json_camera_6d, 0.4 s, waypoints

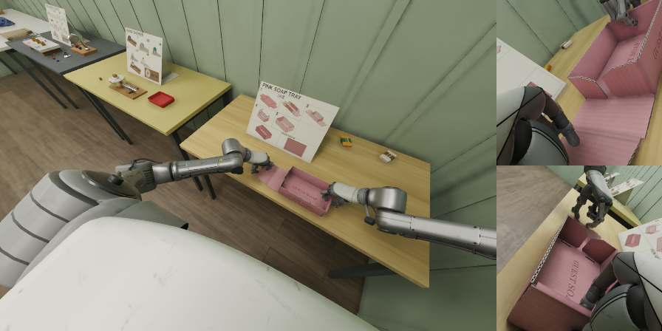R 352 157 738, -10 50 86, -74 -62 28, 3, tips 17 35 122, 20 58 122, 7 49 65, -11 46 61. L 74 27 837, 16 54 83, -96 29 0, 23, tips 15 -22 124, 17 -75 123, 7 -47 80, -11 -43 72. Base. Camera 1523, 0 -58 -81
{"right": {"position": [0.352, 0.157, 0.738], "rotation": [-0.671, 0.604, -0.430, -0.735, -0.618, 0.278], "gripper": 0.003, "thumb": [0.017, 0.035, 0.122], "index": [0.020, 0.058, 0.122], "middle": [0.007, 0.049, 0.065], "ring": [-0.011, 0.046, 0.061]}, "left": {"position": [0.074, 0.027, 0.837], "rotation": [0.240, 0.792, -0.562, -0.957, 0.290, 0.000], "gripper": 0.023, "thumb": [0.015, -0.022, 0.124], "index": [0.017, -0.075, 0.123], "middle": [0.007, -0.047, 0.080], "ring": [-0.011, -0.043, 0.072]}, "base": [0.000, 0.000, 0.000]}

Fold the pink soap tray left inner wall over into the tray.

{"right": {"position": [0.351, 0.170, 0.748], "rotation": [-0.673, 0.598, -0.434, -0.732, -0.624, 0.275], "gripper": 0.000, "thumb": [0.018, 0.042, 0.121], "index": [0.020, 0.057, 0.121], "middle": [0.007, 0.049, 0.068], "ring": [-0.011, 0.046, 0.061]}, "left": {"position": [0.070, 0.021, 0.834], "rotation": [0.256, 0.786, -0.562, -0.952, 0.305, -0.007], "gripper": 0.007, "thumb": [0.017, -0.036, 0.120], "index": [0.017, -0.074, 0.123], "middle": [0.006, -0.047, 0.080], "ring": [-0.011, -0.044, 0.071]}, "base": [0.000, 0.000, 0.000]}
